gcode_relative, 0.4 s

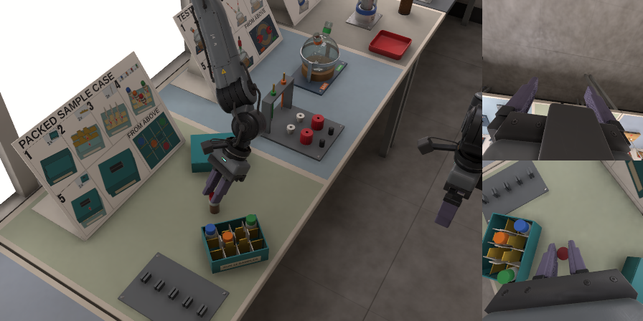R 300 -515 67, 36 -42 -83, -75 -66 1, 24. L 463 -9 261, 0 -1 -100, 86 -51 1, 94. Base. Camera 1167 -409 1112, -69 -3 -73, -4 100 0

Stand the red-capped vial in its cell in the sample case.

T1 G91 G1 X0.0 Y0.2 Z23.8 A0.0 B-0.5 C1.5 S15.6
